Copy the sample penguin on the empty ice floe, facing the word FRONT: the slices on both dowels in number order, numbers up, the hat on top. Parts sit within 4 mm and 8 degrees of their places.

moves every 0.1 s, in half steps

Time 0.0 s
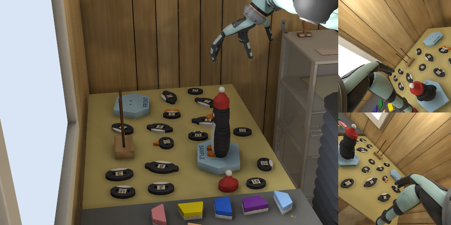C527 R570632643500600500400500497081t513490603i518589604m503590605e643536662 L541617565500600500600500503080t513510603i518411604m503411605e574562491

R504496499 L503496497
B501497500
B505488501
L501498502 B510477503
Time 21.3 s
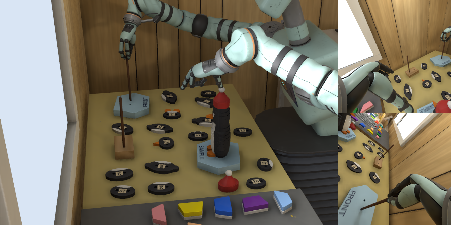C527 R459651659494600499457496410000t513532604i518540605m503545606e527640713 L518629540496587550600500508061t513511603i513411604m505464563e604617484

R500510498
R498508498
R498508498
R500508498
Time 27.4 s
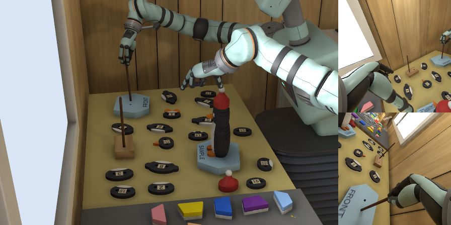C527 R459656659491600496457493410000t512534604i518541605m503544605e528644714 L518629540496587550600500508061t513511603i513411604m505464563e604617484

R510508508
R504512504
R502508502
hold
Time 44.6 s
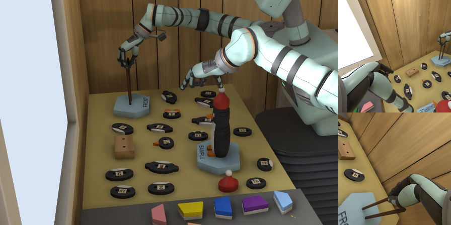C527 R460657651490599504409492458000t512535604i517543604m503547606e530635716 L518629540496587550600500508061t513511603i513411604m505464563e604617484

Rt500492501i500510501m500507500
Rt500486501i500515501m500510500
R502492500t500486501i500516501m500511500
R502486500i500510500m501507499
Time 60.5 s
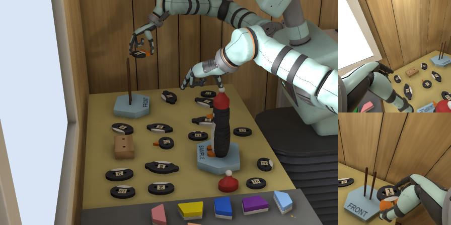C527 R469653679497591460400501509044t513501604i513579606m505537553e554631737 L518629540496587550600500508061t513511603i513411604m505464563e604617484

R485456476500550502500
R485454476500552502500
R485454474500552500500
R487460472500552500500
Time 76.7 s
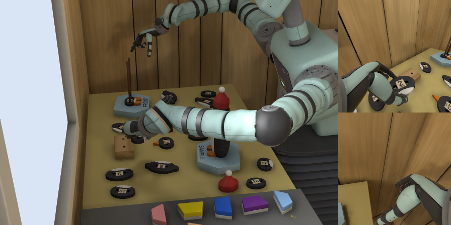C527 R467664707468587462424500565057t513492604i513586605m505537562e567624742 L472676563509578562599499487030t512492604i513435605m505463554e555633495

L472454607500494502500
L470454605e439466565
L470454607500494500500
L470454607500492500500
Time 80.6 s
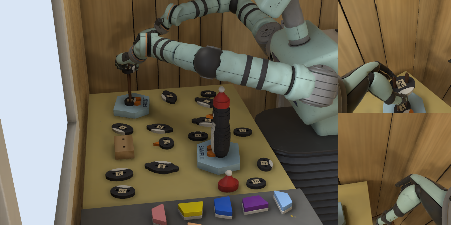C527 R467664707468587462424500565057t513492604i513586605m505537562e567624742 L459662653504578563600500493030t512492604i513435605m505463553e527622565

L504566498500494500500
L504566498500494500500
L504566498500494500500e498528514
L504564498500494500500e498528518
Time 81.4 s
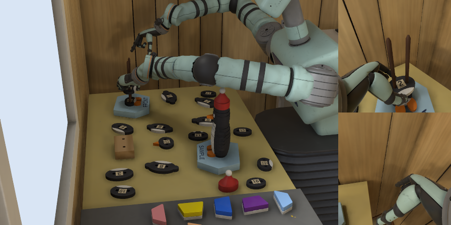C527 R467664707468587462424500565057t513492604i513586605m505537562e567624742 L459680654501578563600500499030t512492604i513435605m505463553e526629568

hold
hold
hold
L504498498
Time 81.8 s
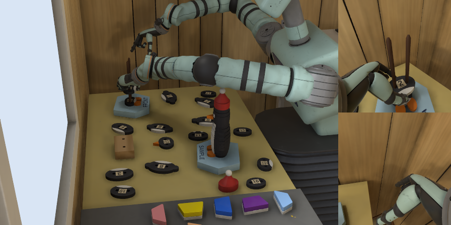C527 R467664707468587462424500565057t513492604i513586605m505537562e567624742 L459680653501578563600500499030t514492605i513435605m505462552e526629568

Le502496510
Le504488514
Le506486512
hold
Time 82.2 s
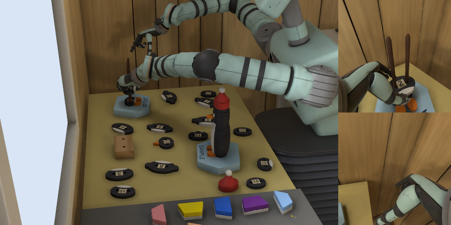C527 R467664707468587462424500565057t513492604i513586605m505537562e567624742 L459680653501578563600499499030t514492605i513435605m505462552e527626569

hold
hold
Lt499488499
hold
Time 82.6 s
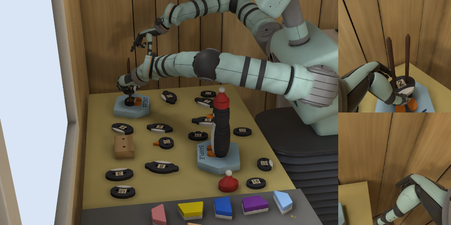C527 R467664707468587462424500565057t513492604i513586605m505537562e567624742 L459680653501578563600499499030t513492604i513435605m505462552e527625570

Le504494512
Le508482522
Le509482524
Le508490518
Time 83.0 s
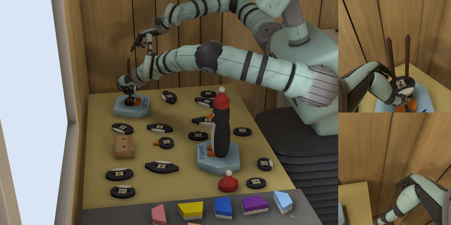C527 R467664707468587462424500565057t513492604i513586605m505537562e567624742 L459680654501578563600500499030t512491604i513435605m505462552e529621573

hold
hold
hold
L504510496500498500500
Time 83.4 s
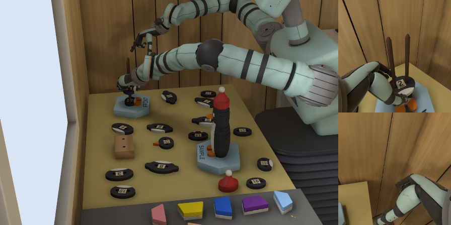C527 R467664707468587462424500565057t513492604i513586605m505537562e567624742 L459681653501578563600499499030t512491604i513435605m505462552e529620574

L504524498
L506530498500496502500e494528506
L506534498e496530506
L504528498e496530504
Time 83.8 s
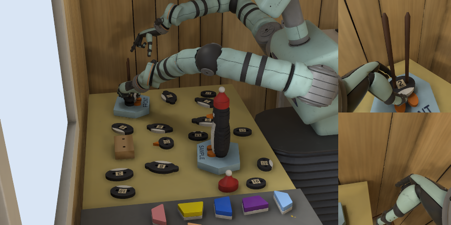C527 R467664707468587462424500565057t513492604i513586605m505537562e567624742 L458688654499578563600500501030t512491604i513435605m505462552e529624576

L504518496e496526500
hold
L506500498
hold
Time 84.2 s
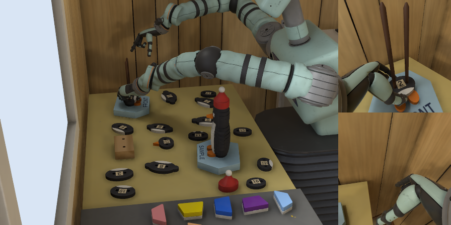C527 R467664707468587462424500565057t513492604i513586605m505537562e567624742 L458690654499578563600500501030t512492604i513435605m505462552e529626576

hold
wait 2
L508498496
L510498494t502488499
hold
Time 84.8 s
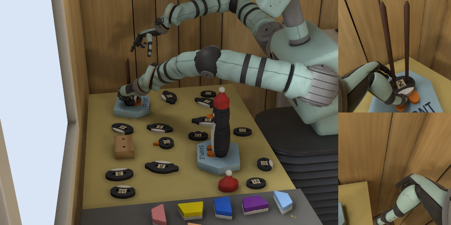C527 R467664707468587462424500565057t513492604i513586605m505537562e567624742 L459690653499578563600500501030t513492604i513435605m505462552e529625576

hold
Lt500489499i501510499
L506498496t500495500i500504500e494516492
Lt500501500i500499500e494518490
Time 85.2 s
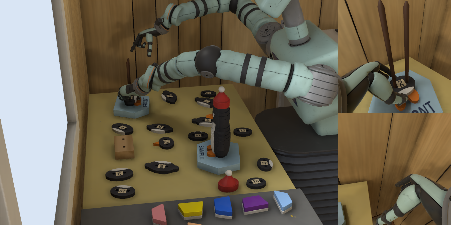C527 R467664707468587462424500565057t513492604i513586605m505537562e567624742 L459690653499578563600500501031t513492605i513434605m505462552e528626575

hold
L506494494t500502500i500499500
L506490488t500502500i500498500
L507478472t500504500i500496500
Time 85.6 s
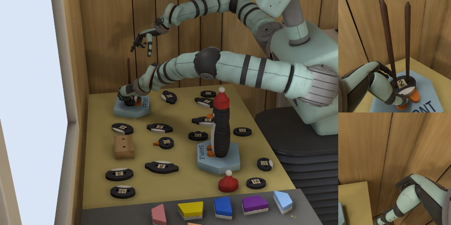C527 R467664707468587462424500565057t513492604i513586605m505537562e567624742 L459690652499578563600500501034t514494605i513433605m505462552e528625574

L509468458t499508500i500489500m500501504
L509460442500498500500t499513500i500485500m500502506
L510458430t499509500m500501507
L514468412496490498500i500493500m500500505
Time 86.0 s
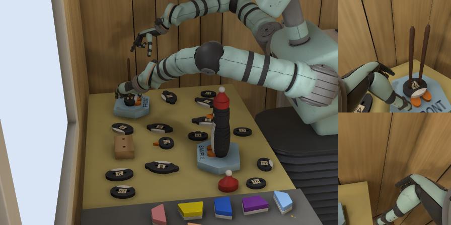C527 R467664707468587462424500565057t513492604i513586605m505537562e567624742 L459682641498578563600500502052t512506604i512418605m505464558e528617563

L520484396494482498500m500500504
L523496386490476498500m500500503
L523506382488472498500
L521508382488468496500e517480442
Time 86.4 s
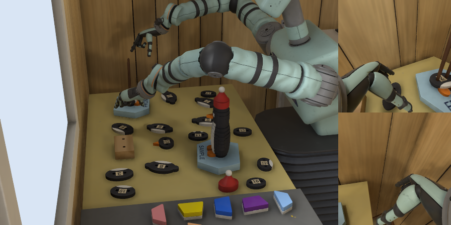C527 R467664707468587462424500565057t513492604i513586605m505537562e567624742 L462681617488581557598500520053t512506604i512417606m505464562e531612543

L519510380486464494500e519476452
L515512380484462494500e515492450
L509510382484458492500e517498460
L507514382484452490500
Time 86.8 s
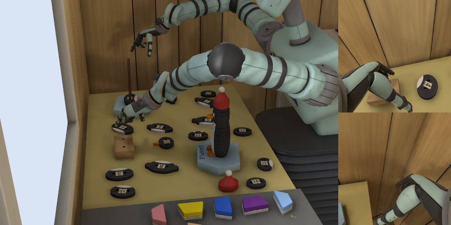C527 R467664707468587462424500565057t513492604i513586605m505537562e567624742 L464684591477587544588500547053t512506605i512417606m505464562e535609532

L503512384482448488500e506504482
L501512388482446484500e500508492
L496512392482444482500
L492508400484442482500
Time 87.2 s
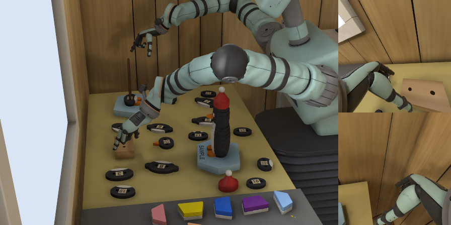C527 R467664707468587462424500565057t513492604i513586605m505537562e567624742 L463687566474594523563499577053t512506605i513417606m505464562e537608529

L492512408486442482500
L494518418488446482500
L494526430492454482500
L495528454496470488500
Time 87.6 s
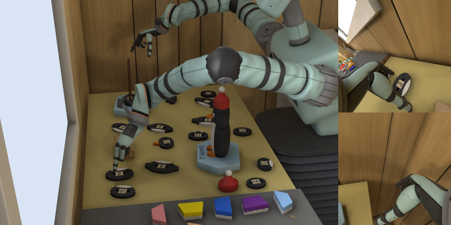C527 R467664707468587462424500565057t513492604i513586605m505537562e567624742 L460691547481598506528499596053t512506605i513417606m505464562e533613534

L501524476498486494500
L504512490498494498500
L504502496
hold
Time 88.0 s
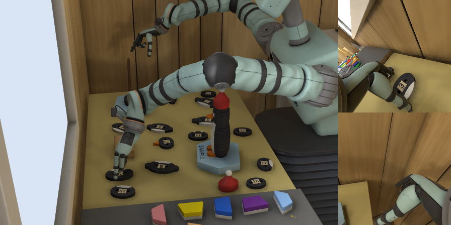C527 R467664707468587462424500565057t513492604i513586605m505537562e567624742 L460695544484599504522499598053t512506605i513417606m505464562e532616535

hold
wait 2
L500496500
hold
hold
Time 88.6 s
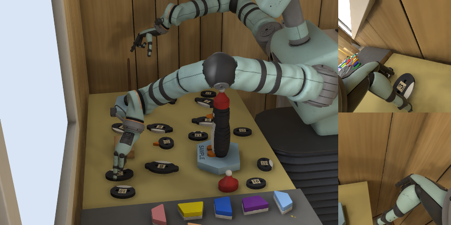C527 R467664707468587462424500565057t513492604i513586605m505537562e567624742 L460695544484599504522500598053t512506605i513417606m505464562e531616535

L502498498
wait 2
L500508500t500495500i500503500
L500520502t500489500i500509500
L500516500t500489500
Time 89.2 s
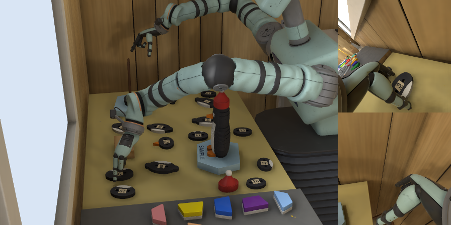C527 R467664707468587462424500565057t513492604i513586605m505537562e567624742 L459698545484599504522500598046t512501605i512421607m505464562e531618536

L502506498t500490500i500505499
Lt500497500i500506499
Lt500497500i500502500
Lt501500500i500499500
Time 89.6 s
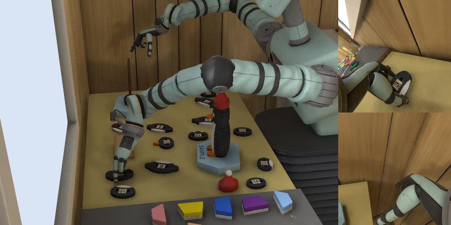C527 R467664707468587462424500565057t513492604i513586605m505537562e567624742 L459699545484599504522500598036t512494605i512428606m505464562e530618536

L502498500t501495500i501502500m500500499
Lt501491500i501508500m500500497
Lt500490500i501509500
Lt500489499i501510499m500500497
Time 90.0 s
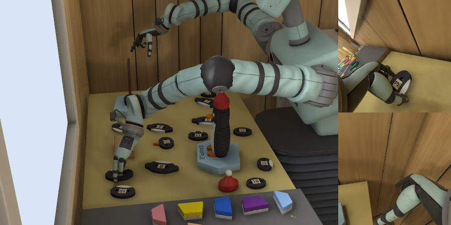C527 R467664707468587462424500565057t513492604i513586605m505537562e567624742 L459699545484599504522500598033t513492605i513428606m505464560e530619536

L504492498m500500497
L504472500i500510500
L510450504i500510500m500500497
L530434517500502500500
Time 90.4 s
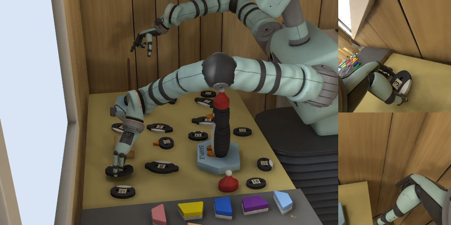C527 R467664707468587462424500565057t513492604i513586605m505537562e567624742 L460694545483599504522500598033t513491605i513428606m505464557e532615535

Re492506498 L549428533e524438503
L573446550500502500500t500491499m500500498
L589470564500506500500
L590486578500510498500e517450536
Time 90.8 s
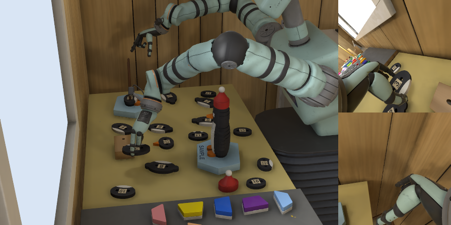C527 R467664707468587462424500565057t513492604i513586605m505537562e567624742 L474683556482598504525500597033t513491605i513428606m505464554e538601536

L582494590500516498500m500499499e516442578
L564496599500526498500e514450590
L546494609500534498500e506476572
L529494615500544498500e499496554
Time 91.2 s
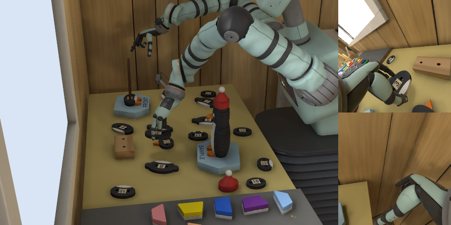C527 R467664707468587462424500565057t513492604i513586605m505537562e567624742 L489681578483598507542501591034t512491604i513428606m505463553e542590552

L515496616500552498500
L510496610502558498500
L512496604502562498500
L516498594502564500500
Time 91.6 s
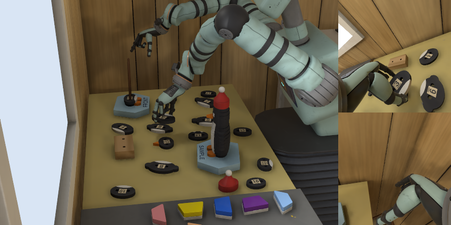C527 R467664707468587462424500565057t513492604i513586605m505537562e567624742 L492681602489599512576500565034t512491604i513428606m505463553e541592559

L516498588502564500500
L514504580502562500500
L514512576502562500500
L514532568504560500500
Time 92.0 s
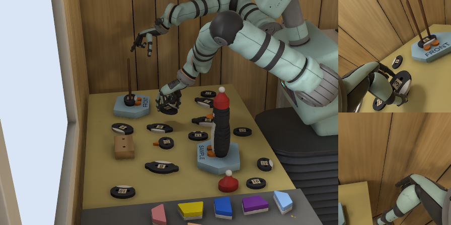C527 R467664707468587462424500565057t513492604i513586605m505537562e567624742 L496683621496599516597500523034t512491604i513428606m505463553e537597560

L513548558504552500500
L509558538502534500500
L506556520502518502500
L504542506t501490500m500499499
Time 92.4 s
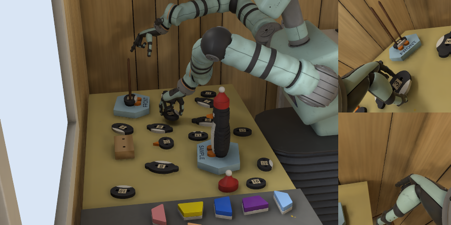C527 R467664707468587462424500565057t513492604i513586605m505537562e567624742 L498695630501599517600500496034t512491604i513428606m505463553e531608562

L502524500
L502508498
hold
L502498498
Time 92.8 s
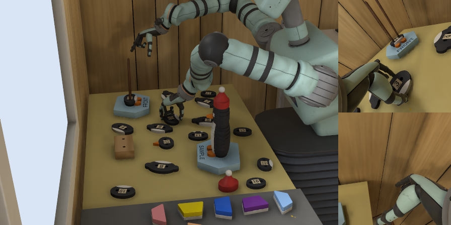C527 R467664707468587462424500565057t513492604i513586605m505537562e567624742 L498699630501598517600500496034t513491605i513428606m505462552e530611562

hold
Rt500504501i500498500 Lt501493500i500508500
Rt500503501 L502498498t500498500i500503500
R504496494 Lt500501500i500499500
R510504478498492502500 Lt500501500i500498500
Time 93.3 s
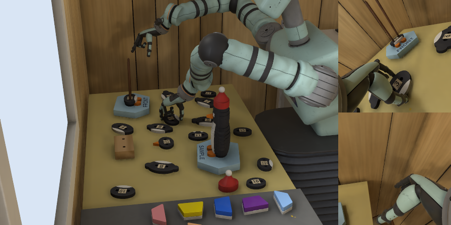C527 R467664707468587462424500565052t513494604i513581606m505537562e567624742 L498699630501598518600500496036t513493605i513427605m505462552e530611562

R519516456496484504500 L502496498t500502500i500498500
R530528431492474506500 L502492498t500502500i500498500
R540536411488466506500 L502486498t500506500i500495500m500501501
R546538401488462506500 L502468498t500507500m500501505e508478500
